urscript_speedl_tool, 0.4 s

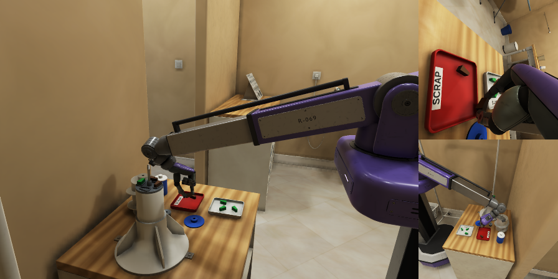R -72 518 918, 24 90 -36, 84 0 55, 4, tips 15 30 122, 16 66 123, 7 32 71, -8 28 64, -17 31 56. Camera 584, 1 30 95, 100 -2 0

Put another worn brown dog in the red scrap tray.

speedl(in_tool([0.037, 0.018, 0.048, 0.08, 0.00, 0.17]), a=5)
rq_move(255)
set_thumb([0.000, 0.000, 0.000])
set_index([0.000, 0.000, 0.000])
set_middle([0.000, 0.000, 0.000])
set_ring([0.000, 0.000, 0.000])
set_little([0.000, 0.000, 0.000])
